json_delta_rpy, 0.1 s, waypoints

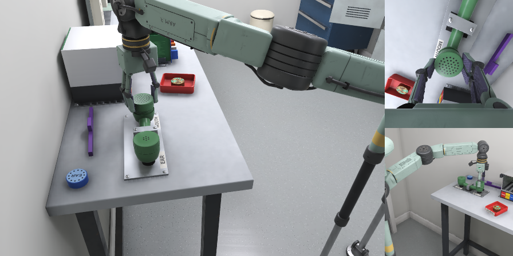R 731 -431 83, 0 0 -100, 100 7 0, 57. Base. Camera 925 256 514, -36 -72 -60, -90 44 0

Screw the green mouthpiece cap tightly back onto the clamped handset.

{"arm": {"position": {"x": 0.1, "y": 0.0, "z": -6.0}, "rotation": {"roll": 0.1, "pitch": 0.0, "yaw": 0.0}, "grip": 0.40}, "base": {"forward": 0.1, "left": -0.5, "turn_left": 0.0}}
